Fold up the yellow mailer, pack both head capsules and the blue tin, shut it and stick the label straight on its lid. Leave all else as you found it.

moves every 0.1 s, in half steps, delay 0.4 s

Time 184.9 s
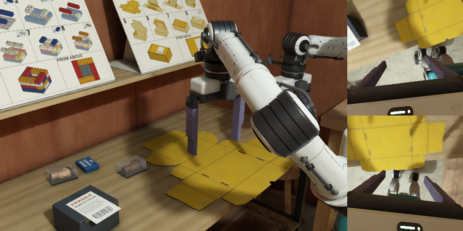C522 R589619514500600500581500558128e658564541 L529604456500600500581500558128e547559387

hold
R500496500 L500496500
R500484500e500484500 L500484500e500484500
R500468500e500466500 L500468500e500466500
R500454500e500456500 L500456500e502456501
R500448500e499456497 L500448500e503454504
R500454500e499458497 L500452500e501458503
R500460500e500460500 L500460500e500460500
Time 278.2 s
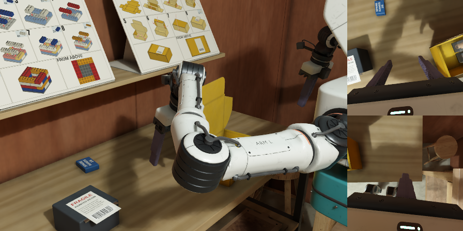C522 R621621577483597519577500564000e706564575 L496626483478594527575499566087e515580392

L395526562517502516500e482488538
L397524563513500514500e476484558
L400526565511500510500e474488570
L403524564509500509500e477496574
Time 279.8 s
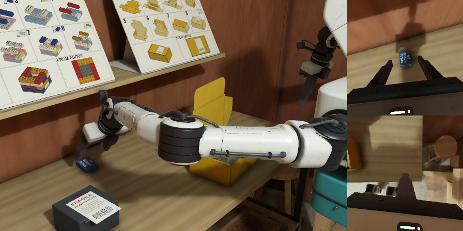C522 R621621577483597520577500564000e706564575 L439639514458574552577500564086e507580415

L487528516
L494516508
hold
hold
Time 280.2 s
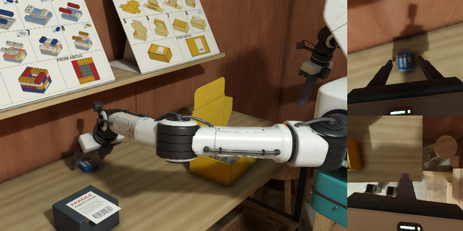C522 R621621577483597520577500564000e706564575 L433651520458575552577500564086e506585425

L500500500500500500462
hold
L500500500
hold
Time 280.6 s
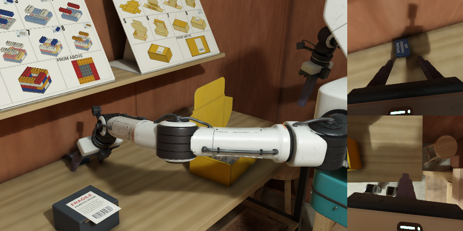C522 R621621577483597520577500564000e706564575 L432654521458574552577500564086e505587428

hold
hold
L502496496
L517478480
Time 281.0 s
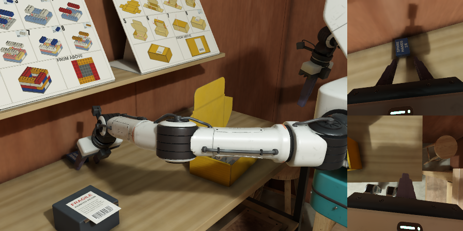C522 R621621577483597519577500564000e706564575 L432654521458574552577500564048e505587428

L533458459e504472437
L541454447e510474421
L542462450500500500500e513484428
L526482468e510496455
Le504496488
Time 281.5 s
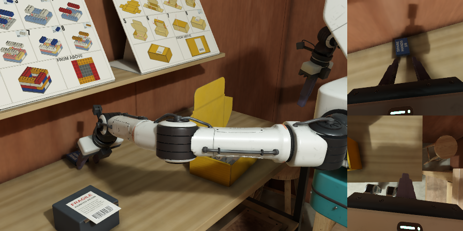C522 R621621577483597519577500564000e706564575 L434652520458574552577500564048e506586425

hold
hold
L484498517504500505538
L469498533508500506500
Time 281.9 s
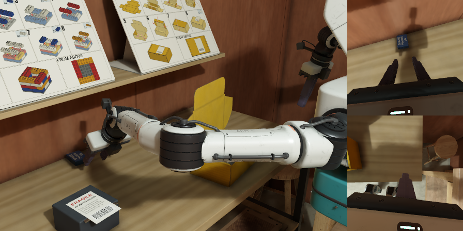C522 R621621577483597519577500564000e706564575 L442644510457574552577500564048e508582411

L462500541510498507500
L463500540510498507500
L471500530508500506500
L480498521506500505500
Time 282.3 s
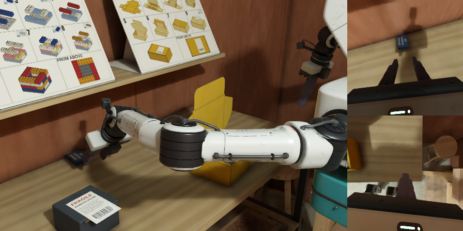C522 R621620577483597520577500564000e706564575 L440643511456573553577500564048e508582412

L490500511
hold
L498500499
hold
